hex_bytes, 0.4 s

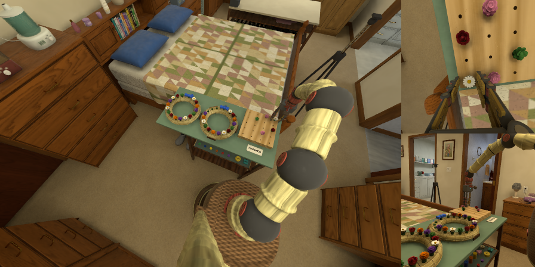R 571 859 553, -1 100 -1, -88 0 48, 42. Base. Camera 1718, 0 90 45, 100 0 0

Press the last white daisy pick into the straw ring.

7FC800804800800800CFC800800800
